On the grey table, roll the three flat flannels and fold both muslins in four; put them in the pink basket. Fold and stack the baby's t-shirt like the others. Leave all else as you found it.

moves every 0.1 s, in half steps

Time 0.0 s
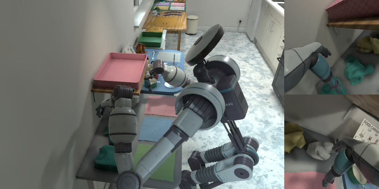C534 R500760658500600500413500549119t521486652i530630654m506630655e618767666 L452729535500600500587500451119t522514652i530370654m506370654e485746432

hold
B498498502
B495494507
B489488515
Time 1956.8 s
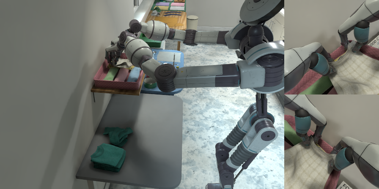C534 R452692672489599490402488487000t523552651i531571655m506571654e593668699 L448689643493599512591512461000t523455654i532435656m505435655e531656525

R494508504 L492504499
R494510504500500502500 L492506499500500502500
L494502498500500502500
hold
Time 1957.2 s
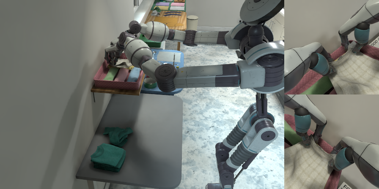C534 R451693673488599490402486488000t523552651i531571655m506571654e592669698 L447690643491599513591513461000t523455654i532435656m505435655e531657525

hold
hold
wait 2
Rt502522491i498481492m500491496 L500500498t502468487i497521491m501509495
R502498502t501510496i498488496m500495498 Lt501478493i497513495m501506497
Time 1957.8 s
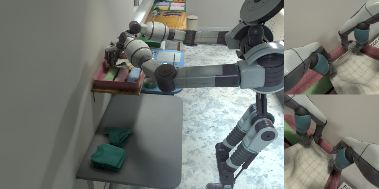C534 R451693673488599490402486488000t523552651i531571655m506571654e592669699 L447690643491599513591513461000t522454654i529434656m505435655e531657525

R502496502t499494501i499500499m500503500 L502498496t500494498i501497499m501497499
R502494504t499492502i499500500m500502500 L500494494t501496499i504499499m500498500
R502492502t499489502i500505500m500505500 L500492496t499500499i502497498m500495500
R500490500t499494501i500503500m500502500 L500490500t499500499i501500498m500498500
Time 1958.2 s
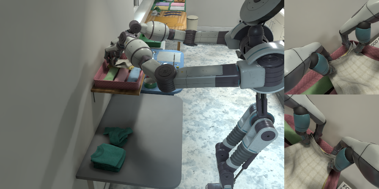C534 R451693673488599490402486488009t521544653i530572655m505573654e593669699 L447689642491599513591513461002t522453654i530430655m506431654e531657525

R498484500500500502500t500495500i500505500m500504500 L500488502502500502500t499504499i501496499m500494500
R496480500498500504500t500494500i500506500m500506500 L498484502502500504500t499507500i500493500m500493500
R496474500498500506500t500494500i500506500m500506500 L494480500502500504500t500510500i500491501m500491500
R496472500500500506500 L494476500502500504500t500509500i500492501m500493500
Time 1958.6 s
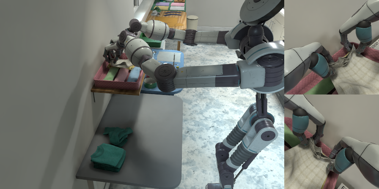C534 R450689673485598489402484488023t521536653i530579655m505580654e593668699 L446686643489598514591515461016t521460653i530424654m506423654e531656524

R494466502500500506500 L494472500502500506500e496482496
R494462502 L496470502m500498500
R500456500 L500464500
R510452497 L508462499
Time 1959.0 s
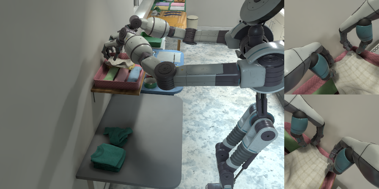C534 R449681673483598489403481488025t521535653i530581655m505581654e592665699 L446680643487598515591518462026t521465653i530419655m506419654e530652524

R526450496500500502500 L526458496
R544446495 L544456495
R562452492500500498500 L562460492
R565458489500500496500e538482531 L564466492498500498500e494490470
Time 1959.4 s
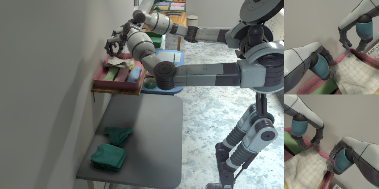C534 R457671672482598490403481488026t521535653i530581655m505581654e597663704 L453672642486598515591518462026t521465653i530419655m506419654e530651520

R544476493 L544480493
R518492497
L500504500500500496500
hold
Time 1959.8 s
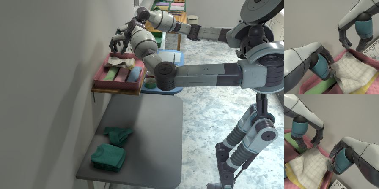C534 R463668671483598490402482488026t521535653i530581655m505581654e600661707 L459669641487598514591517462026t521465653i530419655m506419654e529650517

hold
hold
hold
R502498500 L502498500
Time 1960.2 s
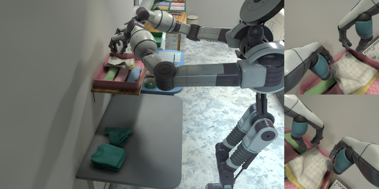C534 R463667671483598490402482488026t521535653i530581655m505581654e600661706 L459669641488598514591517461026t521465653i530419655m506419654e529649517

R502500500 L502500500
hold
hold
R500498500
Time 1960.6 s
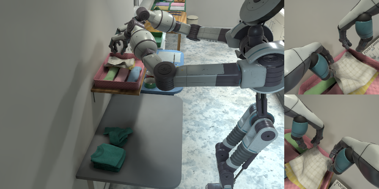C534 R463668671483598490402482488026t521535653i530581655m505581654e601661707 L459669641488598514591517462026t521465653i530419655m506419654e529649517

hold
R508498497500500498500 L508498497
R532500494 L530498492498498500500
R553498490502502498500 L553496484496498498500
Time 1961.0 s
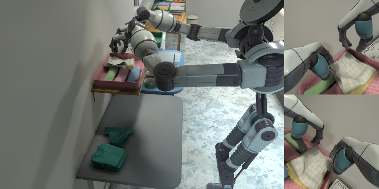C534 R466667670484598490402483488026t521535653i530581655m505581654e602661708 L461669640488598514591516462026t521465653i530419655m506419654e529650516

R567496489504504498500 L567494479496498498500
R569492489504504496500 L569492477496498496500e498498470
R567496487 L565496478496496496500e498496474
R563498486502502496500 L560498476496496496500e498498476
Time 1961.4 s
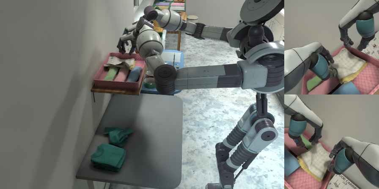C534 R480666668485599492402485490026t521535653i530581655m505581654e612660713 L475668636489599512592515463026t521465653i530419655m506419654e528650510

R563502486502502494500 L560500474496498496500e498502476
R563502482502502494500t500498500i500502500m500502500 L562498472496498496500t500503500i499497500m500497500e498502474
R563498478502502494500t500494500i500506500m500506500 L562498466496498494500t500506500i499494500m500493500e500502472
R562500474502500494500t500493500i500507500m500507500 L561500460496498494500t500506500i500494500e500504468
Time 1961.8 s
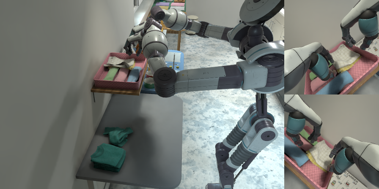C534 R492667665488599494401488492030t521533653i530583655m505584654e621658717 L488668630491599509593512465032t521468653i530416655m506415654e528651504

R560502468500500494500 L559500454496500494500e501506462
R558506466500500494500 L557504452498500494500e501508460
R556506464500502494500 L555504452497500492500e503508460
R556506464499500492500 L555506450497498492500e503506460
